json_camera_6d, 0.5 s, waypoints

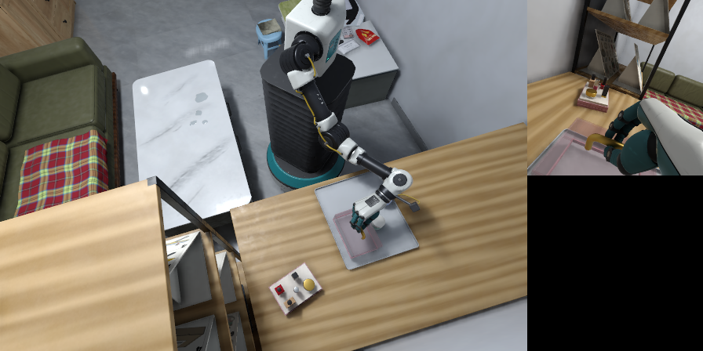R 361 194 1006, -10 78 61, -93 14 -34, 7, tips 15 36 124, 24 58 125, 6 57 125, -9 40 59, -21 39 54. Base. Camera 1141, -10 -43 -90
{"arm": {"position": [0.361, 0.194, 1.006], "rotation": [0.353, 0.604, -0.714, -0.930, 0.143, -0.338], "gripper": 0.007, "thumb": [0.015, 0.036, 0.124], "index": [0.024, 0.058, 0.125], "middle": [0.006, 0.057, 0.125], "ring": [-0.009, 0.040, 0.059], "little": [-0.021, 0.039, 0.054]}, "base": [0.000, 0.000, 0.000]}

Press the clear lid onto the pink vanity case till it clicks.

{"arm": {"position": [0.354, 0.168, 0.941], "rotation": [0.507, 0.512, -0.693, -0.862, 0.291, -0.416], "gripper": 0.000, "thumb": [0.016, 0.046, 0.121], "index": [0.023, 0.052, 0.123], "middle": [0.006, 0.053, 0.123], "ring": [-0.010, 0.042, 0.056], "little": [-0.021, 0.040, 0.052]}, "base": [0.000, 0.000, 0.000]}
